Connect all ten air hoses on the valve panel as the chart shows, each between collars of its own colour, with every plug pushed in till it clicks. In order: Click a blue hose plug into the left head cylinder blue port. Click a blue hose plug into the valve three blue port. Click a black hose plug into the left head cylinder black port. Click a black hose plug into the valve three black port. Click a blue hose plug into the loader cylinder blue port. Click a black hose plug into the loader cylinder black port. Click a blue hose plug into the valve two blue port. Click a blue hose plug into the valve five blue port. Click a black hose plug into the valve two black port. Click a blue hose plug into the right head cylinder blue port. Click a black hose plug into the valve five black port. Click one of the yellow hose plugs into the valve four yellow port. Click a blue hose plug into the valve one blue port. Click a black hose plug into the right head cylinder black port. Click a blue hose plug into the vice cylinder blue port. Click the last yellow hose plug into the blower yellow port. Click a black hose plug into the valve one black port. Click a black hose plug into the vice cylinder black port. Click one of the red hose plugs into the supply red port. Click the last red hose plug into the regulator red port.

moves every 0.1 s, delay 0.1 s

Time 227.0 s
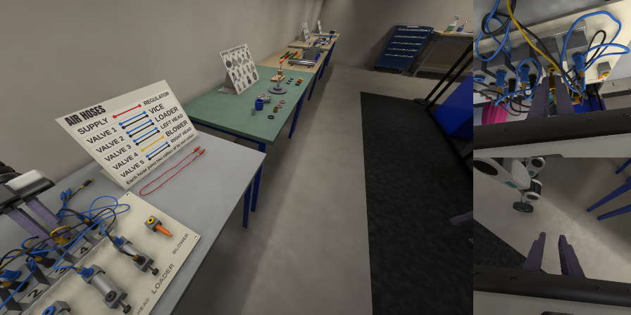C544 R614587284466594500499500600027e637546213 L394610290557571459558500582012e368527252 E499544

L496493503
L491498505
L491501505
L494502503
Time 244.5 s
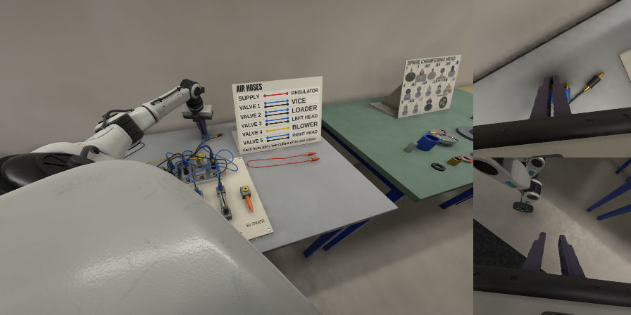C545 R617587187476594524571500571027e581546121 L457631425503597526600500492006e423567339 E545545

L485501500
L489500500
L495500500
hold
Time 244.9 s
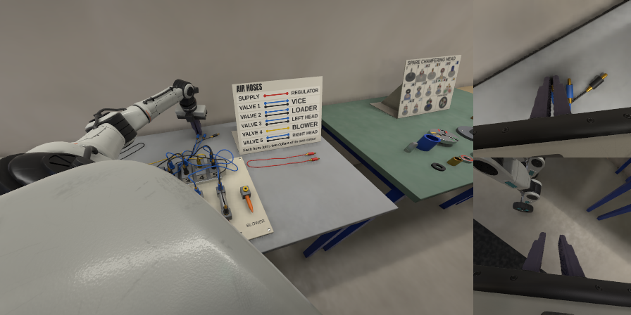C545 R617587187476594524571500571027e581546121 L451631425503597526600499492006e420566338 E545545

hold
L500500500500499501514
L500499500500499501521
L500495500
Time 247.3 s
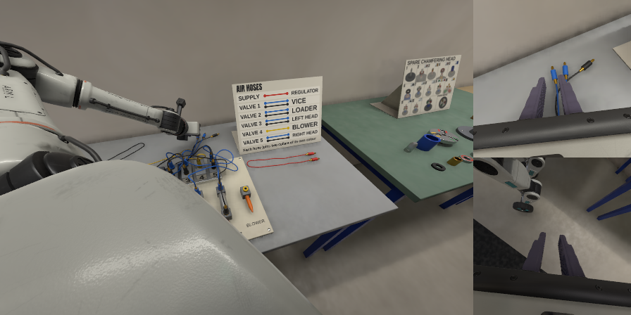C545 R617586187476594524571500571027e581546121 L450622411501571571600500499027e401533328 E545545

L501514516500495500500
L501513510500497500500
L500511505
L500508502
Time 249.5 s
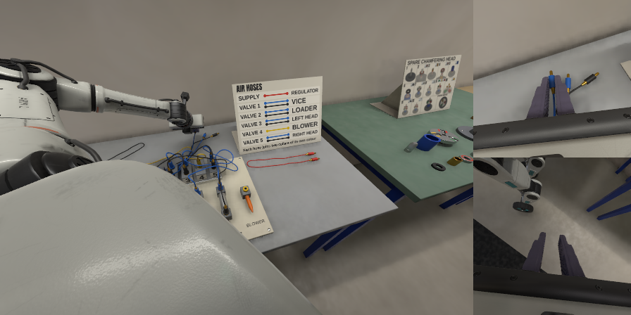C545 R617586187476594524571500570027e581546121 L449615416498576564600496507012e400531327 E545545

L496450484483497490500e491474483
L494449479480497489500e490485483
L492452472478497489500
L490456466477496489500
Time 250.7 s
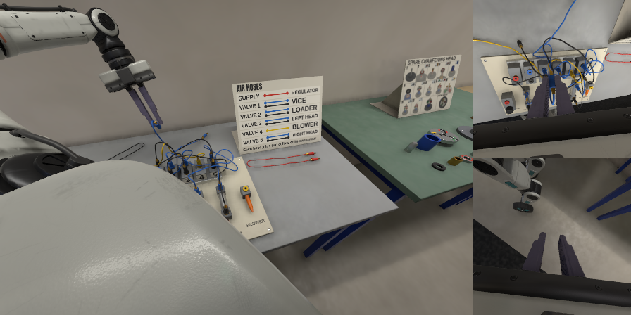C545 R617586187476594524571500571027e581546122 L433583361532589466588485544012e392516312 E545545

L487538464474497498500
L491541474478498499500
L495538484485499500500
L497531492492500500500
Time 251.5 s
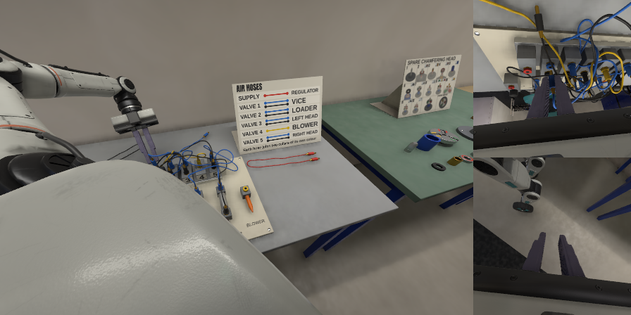C545 R617586187476594524571500570027e581546121 L428607348536571439586500551012e396529322 E545545

hold
hold
hold
L500501500
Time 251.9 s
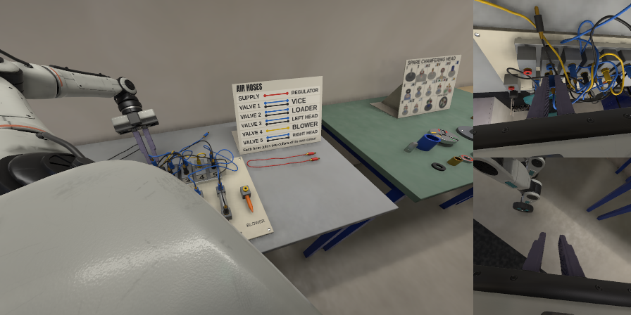C545 R617586187476594524571500570027e581546121 L428607348536571439586500551012e396528322 E545545

L500503500
L500505500
L500506500
L500506500
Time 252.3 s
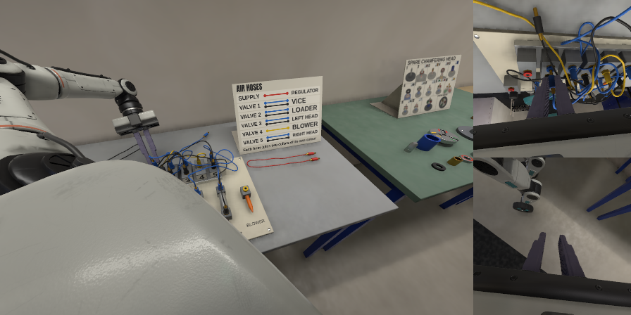C545 R617586187476594524571500571027e581546121 L428609348536571439586500551012e396529322 E545545

L500506500
L500508500
L500510501
L499512501
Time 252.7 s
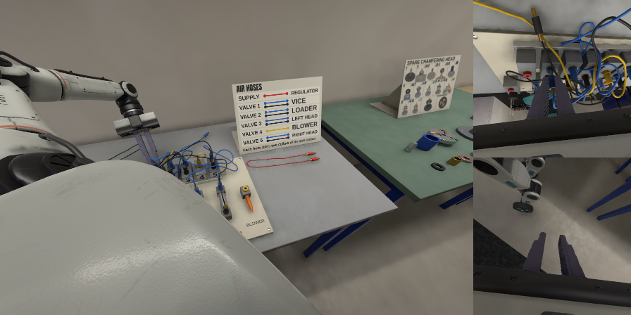C545 R617587188476594524571500571027e581546122 L429609348536569438586500551012e396531323 E545545

L499501501500500500500
L499500502501500501500
L499501502
hold
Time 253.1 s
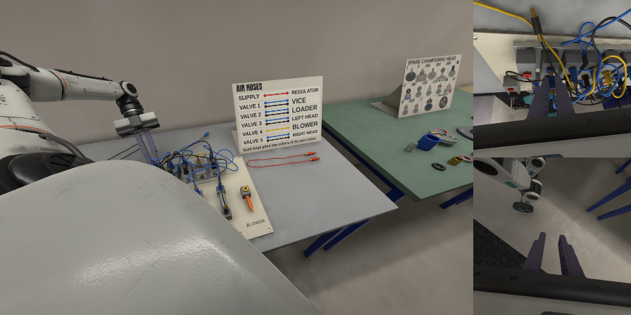C545 R617586187476594524571500570027e581546122 L429609348536569438586500550012e396530323 E545545

hold
hold
L499501501501499501500
L499502501502499501500
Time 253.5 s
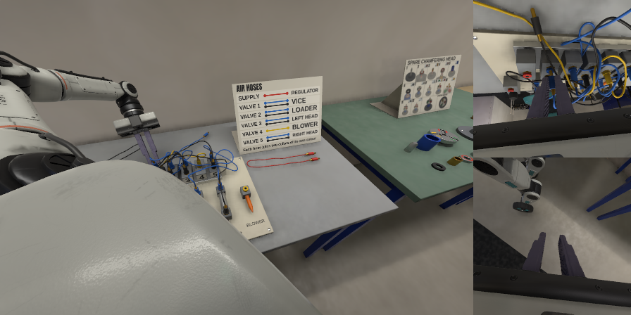C545 R617586187476594524571500570027e581546122 L429609348536570438586500551012e396530322 E545545

L499503501
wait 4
L500504501
L499503500
hold
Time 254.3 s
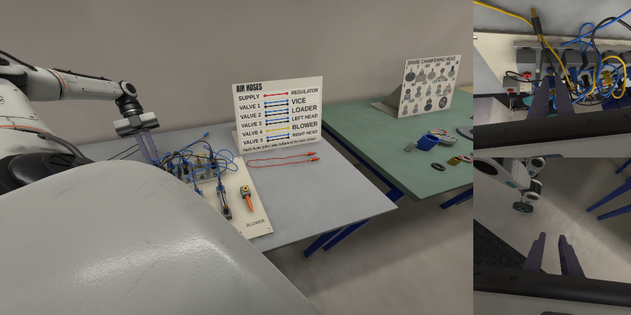C545 R617586187476594524571500571027e581546122 L429609348537570439586500551012e396529322 E545545

L498503500
L498504501
L498503502
L499503502
hold
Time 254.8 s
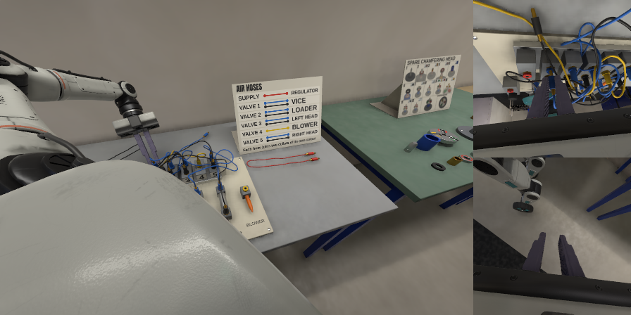C545 R617586187476594524571500571027e581546122 L428609348537570439586500551012e396530322 E545545

L500504502
L501503501
hold
L502504501
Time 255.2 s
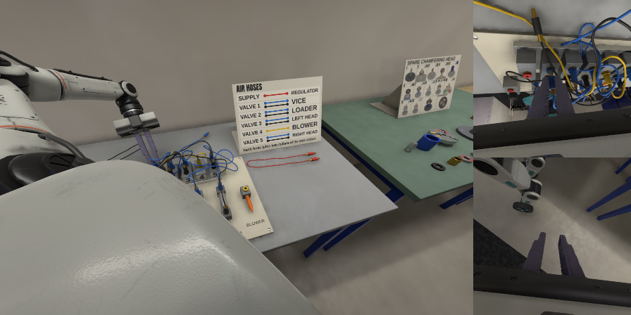C545 R617586187476594524571500570027e581546122 L429609348536570439586500551012e396530322 E545545

L502503500
L502503499
L501503499
L500503499
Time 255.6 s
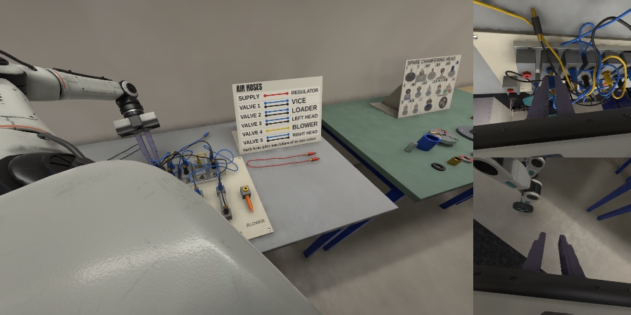C545 R617586187476594524571500570027e581546122 L429609348536571439586500551012e396529322 E545545

L500503501
hold
hold
hold
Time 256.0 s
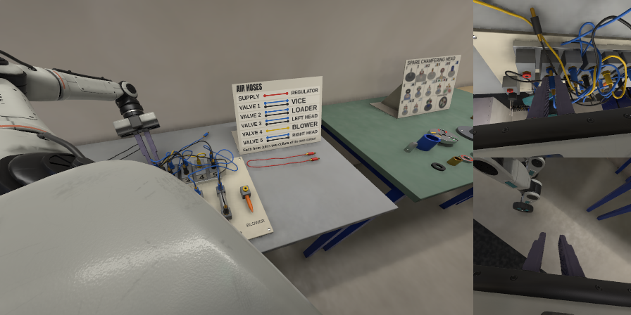C545 R617586187476594524571500571027e581546122 L429609348536570439586500551012e396529322 E545545

L500503501501501500500
hold
hold
L500503500
hold
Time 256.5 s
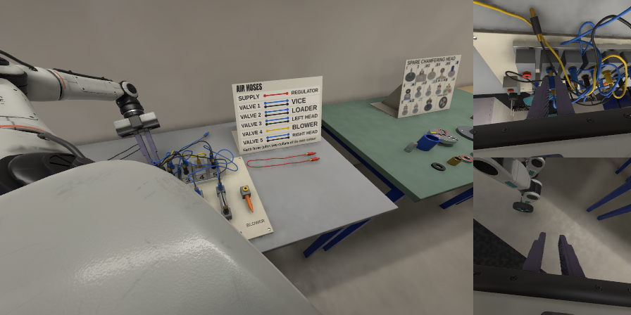C545 R617586187476594524571500571027e581546122 L429609348536570439586500550012e396529322 E545545

L500504500
hold
L500505501500500501500
L500506501
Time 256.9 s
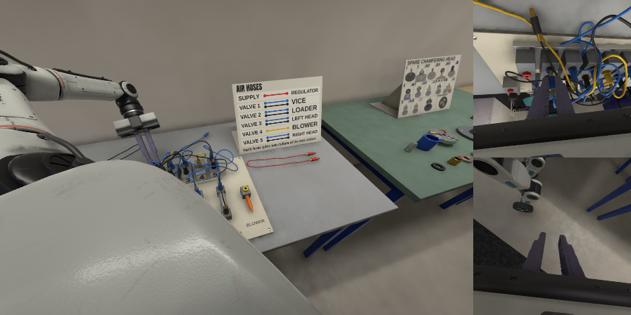C545 R617586187476594524571500571027e581546122 L429609348536570439586500550012e396530322 E545545

hold
L500507500
L499508500
L499508501
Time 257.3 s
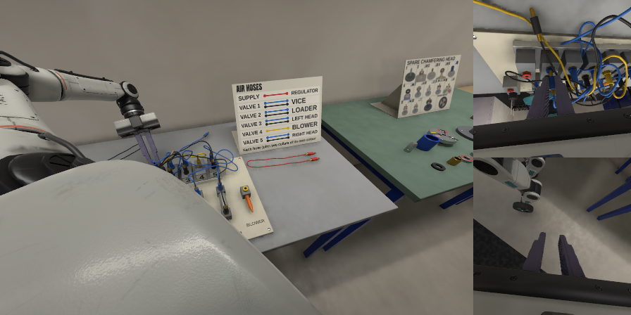C545 R617587188476594524571500571027e581546122 L429610348536570438586500550012e396530323 E545545

L499508501500501501500
L499509501
L499508501500500500500
L499508500
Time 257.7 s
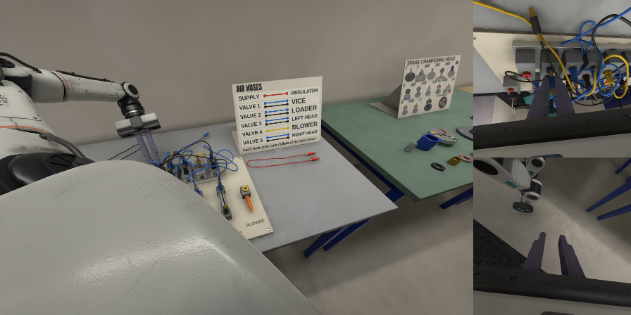C545 R617587188476594524571500571027e581546122 L429610348536568437587500550012e396531324 E545545

L499508500500500501500
L499508501500500501500
L499507501500500501500
L499507501500500500500
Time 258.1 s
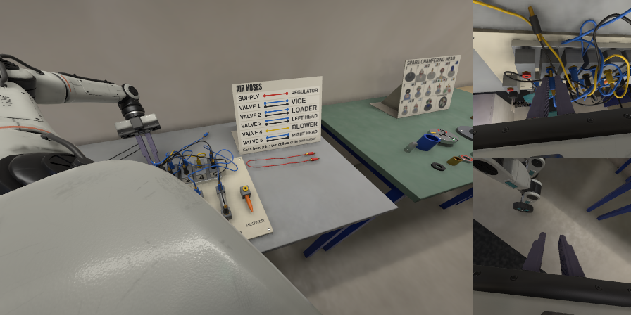C545 R617587188476594524571500570027e581546122 L429610347537567436587500550012e397532324 E545545

L499507501
L500507500500499501500
L500508500500499501500
L499508501500500500500
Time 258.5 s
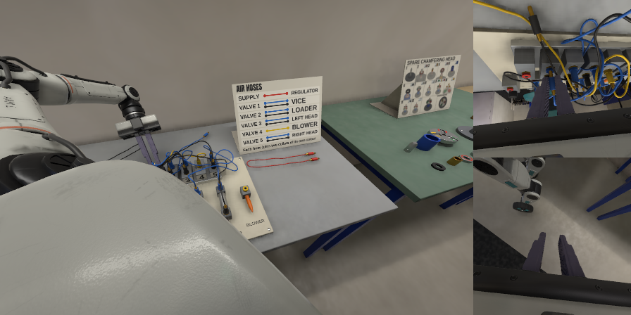C545 R617586187476594524571500570027e581546122 L429610347538566435586500550013e397533324 E545545

L499507501500500500500
L499507501
L500507500500500501500
hold
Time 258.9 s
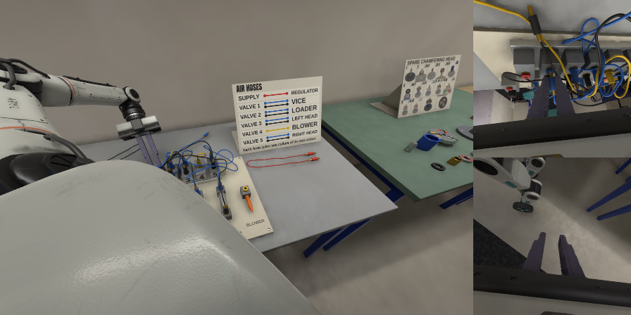C545 R617586188476594524571500571027e581546122 L430611346539564434586500550012e397534325 E545545

L499507501500500500500
L499506501
L500506500
L500507500500500501500
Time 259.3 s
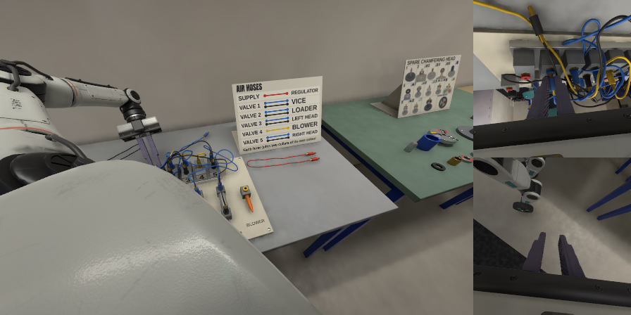C545 R617586187476594524571500571027e581546122 L430611346539563433586500550012e398534325 E545545

hold
L500508499
hold
L500509499500500500500
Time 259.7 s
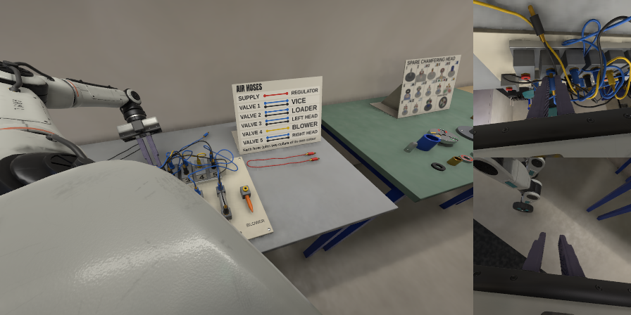C545 R617586188476594524571500571027e581546122 L430612346539563433586500550013e398535326 E545545

L500508499
hold
L500508499500500501500
L500508499500500500500
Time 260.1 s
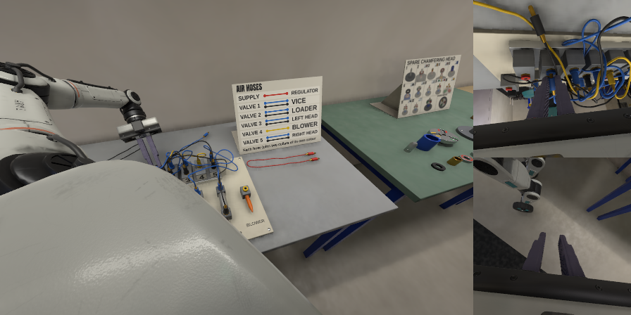C545 R617586187476594524571500571027e581546122 L430612346540562432586500551013e398536326 E545545

hold
L500507499500500501500
L500507499500500501500
L501508499500500500500
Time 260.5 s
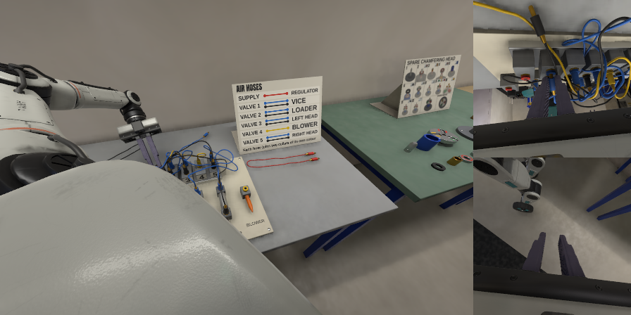C545 R617586187476594524571500570027e581546122 L430612346541560432586500551013e398536326 E545545

hold
L500506499
L500505500
L500504500
hold
L500503500
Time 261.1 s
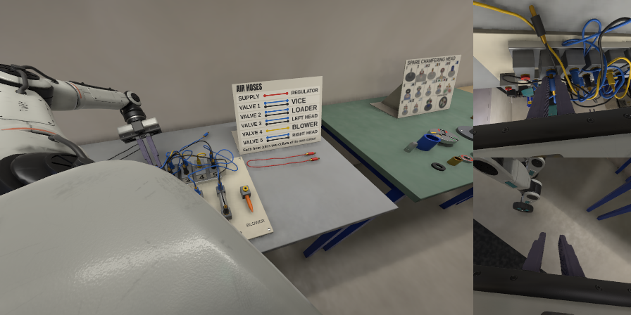C545 R617586187476594524571500570027e581546122 L430612346541560431586499551013e399536326 E545545

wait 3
L500504500
L500505500500500500500
hold
L500506500
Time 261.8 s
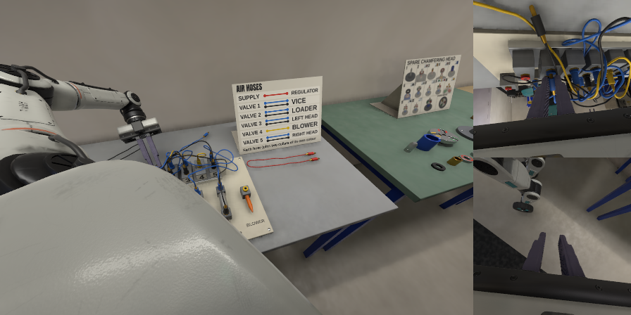C545 R617586187476594524571500571027e581546122 L430612346542559431586499551013e399537326 E545545

L500501501500500500500
hold
hold
hold
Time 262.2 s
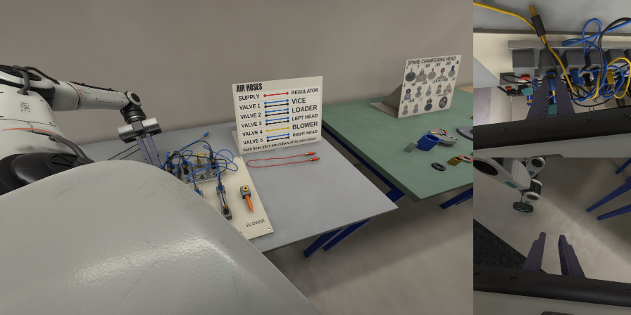C545 R617586187476594524571500570027e581546122 L430612346542559431586499551013e399537326 E545545

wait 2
L499501501
L499500503
L498500504
L497500505
L497500506
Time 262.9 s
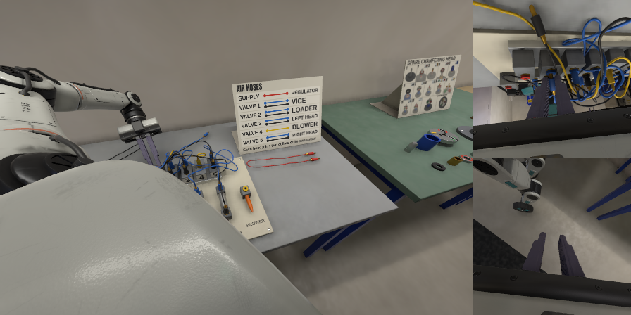C545 R617586187476594524571500571027e581546122 L430612346542558430586499551013e399538327 E545545

L496500507
L496500508
L496501508
L497503506
